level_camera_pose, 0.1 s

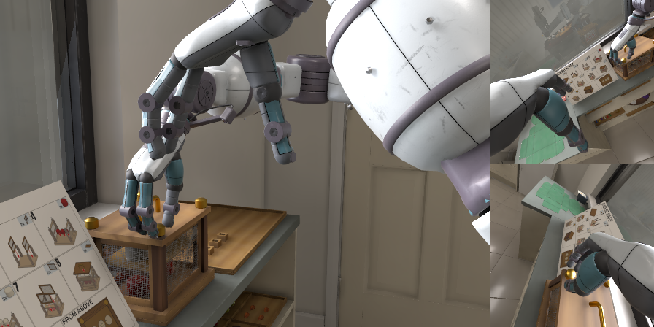R -156 350 1041, 1 100 4, -59 4 -80, 30, tips 21 32 154, 34 83 154, 9 83 155. L -26 133 665, 0 100 -1, 94 0 -33, 119, tips 21 14 152, 30 -130 154, 6 -130 154. Base. Camera 543, 0 23 97, 100 0 0
R461587510501600504441504420030t500500500i500500500m500500500 L494533416500600499594500467119t500500500i500500500m500500500 B500500500

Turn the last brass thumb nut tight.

R461588510501600503469503405030t500501500i500499500
